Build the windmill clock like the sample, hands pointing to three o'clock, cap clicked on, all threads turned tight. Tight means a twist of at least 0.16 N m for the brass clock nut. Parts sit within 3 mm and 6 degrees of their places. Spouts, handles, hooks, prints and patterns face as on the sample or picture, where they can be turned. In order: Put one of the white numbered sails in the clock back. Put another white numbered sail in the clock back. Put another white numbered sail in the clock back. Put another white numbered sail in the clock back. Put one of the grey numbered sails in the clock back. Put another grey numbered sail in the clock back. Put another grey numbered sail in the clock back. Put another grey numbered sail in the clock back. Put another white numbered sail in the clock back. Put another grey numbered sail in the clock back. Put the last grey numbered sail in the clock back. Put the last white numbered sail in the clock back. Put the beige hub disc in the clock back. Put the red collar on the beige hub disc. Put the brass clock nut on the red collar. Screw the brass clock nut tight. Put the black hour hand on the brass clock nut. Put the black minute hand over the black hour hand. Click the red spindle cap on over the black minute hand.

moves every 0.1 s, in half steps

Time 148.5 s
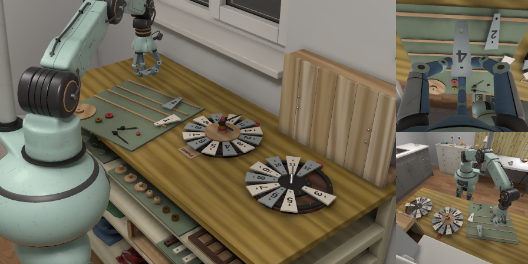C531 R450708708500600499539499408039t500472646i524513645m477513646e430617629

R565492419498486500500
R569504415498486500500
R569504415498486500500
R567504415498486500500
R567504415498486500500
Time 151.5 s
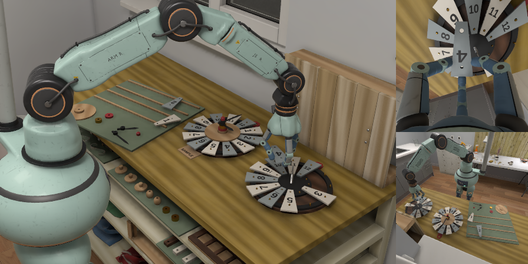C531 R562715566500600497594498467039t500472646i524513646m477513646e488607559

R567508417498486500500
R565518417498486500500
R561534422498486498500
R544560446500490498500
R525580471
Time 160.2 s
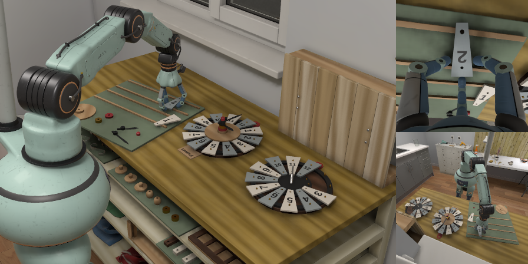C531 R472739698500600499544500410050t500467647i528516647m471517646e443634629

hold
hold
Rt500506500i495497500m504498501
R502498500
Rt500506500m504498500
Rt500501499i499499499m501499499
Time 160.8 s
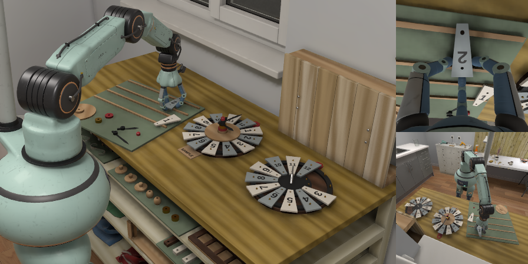C531 R472739698500600499544500410043t500472647i525515647m474515647e443634629

Rt500505498i494496497m506496497
Rt500509497i488493495m511494496
Rt500512496i486491494m514492495
hold
Rm512493496
Rm511494496
R500494500
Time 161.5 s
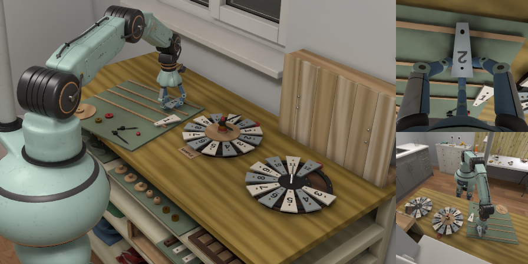C531 R472739698500600499544500410039t500473646i524514646m476514646e443634629

R500482500
R500462500
R498442500
R498428500
R500424500
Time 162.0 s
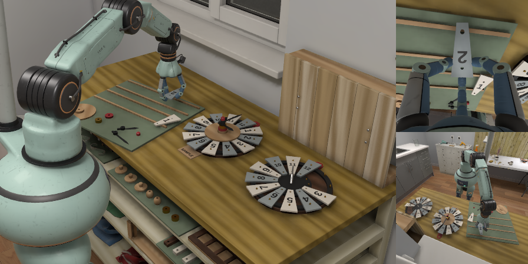C531 R472727698500600500544500410039t500473646i524514646m476514646e442625627

R500434500
R500456500
R500476500
hold
Ri487490495
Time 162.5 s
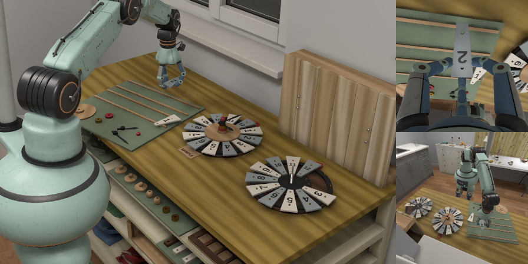C531 R472716698500600500544500410039t500473646i524514646m476514646e441619625

hold
hold
R500500500 B500499500
B500495500
B500489500
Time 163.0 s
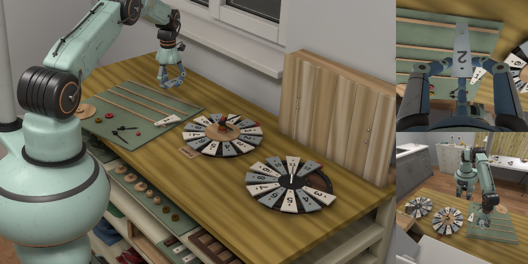C531 R472716698500600499544499410039t500473646i524514646m476514646e442619625

B500483500
B501477500
B501473501
B501470501
B501467500
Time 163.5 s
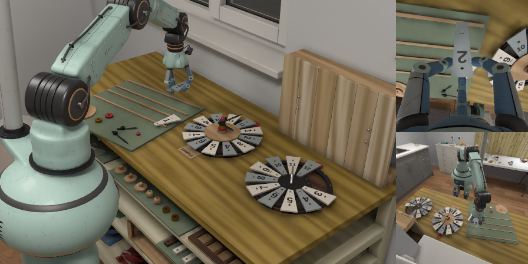C531 R480716688500600499544500410039t500473646i524514646m476514646e450619615

B500465500
B500465500
B501465501
B501466501
B501468500
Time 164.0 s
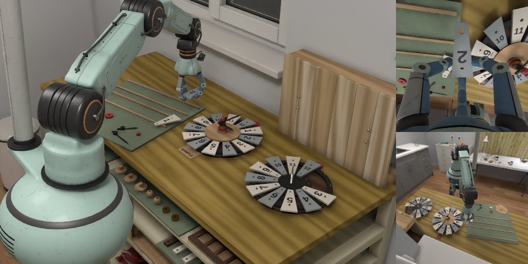C531 R491716673500600499545500410039t500473646i524514646m476514646e461619600

B501472500
Ri487489494m510494496 B500477500
B500482500
B500487500
B500492501
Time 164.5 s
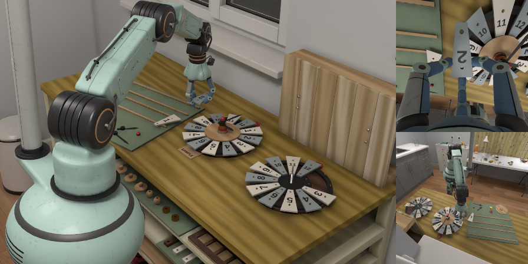C531 R499716663500600500545500410039t500473646i524513646m476514646e469619590

hold
hold
hold
hold
hold
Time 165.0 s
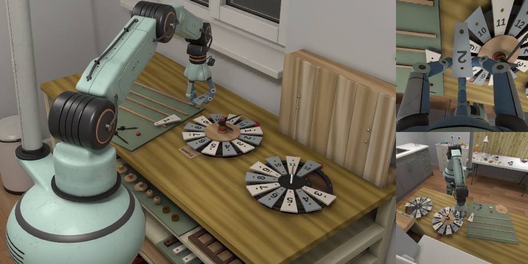C531 R499716663500600499545500411039t500473646i524513646m476514646e469619590

hold
hold
R500484500
R506468494500498500500
R527460475500486500500
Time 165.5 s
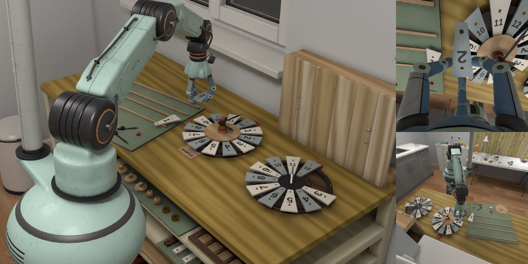C531 R499713663500600500545500411039t500473646i524513646m476514646e469617589

R550464452500472500500
R567482435500462500500m509494497
R575504427498458500500
R579514425498456498500
R579516425500456498500
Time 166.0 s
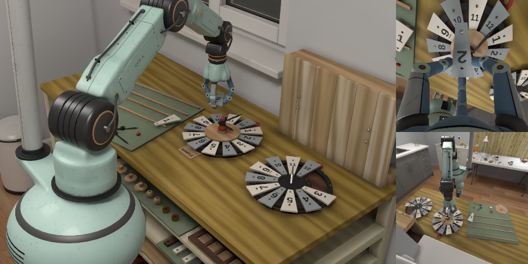C531 R517710646501600499573499432039t500473646i524513646m476514646e478607580

R579514425500456498500
R579516423498456498500t501512495
R579516425498456500500
R579516425498456500500
R579516425498456498500
